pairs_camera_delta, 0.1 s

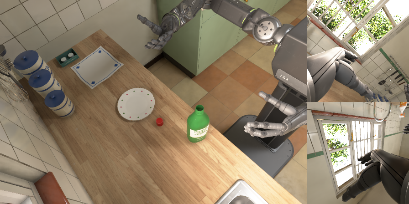R -26 -204 624, -77 1 -64, 26 92 -30, 81, tips 13 -10 103, 18 89 104, 3 90 105, -10 90 102, -24 88 86. L 256 19 536, -86 -37 34, 49 -77 40, 81, tips 13 10 103, 18 -89 104, 3 -89 105, -11 -90 102, -24 -88 86. Camera 964, -12 -51 -85

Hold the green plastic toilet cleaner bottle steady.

R: position x=-53 y=+23 z=+41 rotation rx=-22.1 ry=+28.8 rz=-11.7 thumb thumb_x=+0 thumb_y=+0 thumb_z=+0 index index_x=+0 index_y=+0 index_z=+0 middle middle_x=+0 middle_y=+0 middle_z=+0 ring ring_x=+0 ring_y=+0 ring_z=+0 little little_x=+0 little_y=+0 little_z=+0 | L: position x=+0 y=+0 z=+0 rotation rx=+0.0 ry=-0.1 rz=+0.1
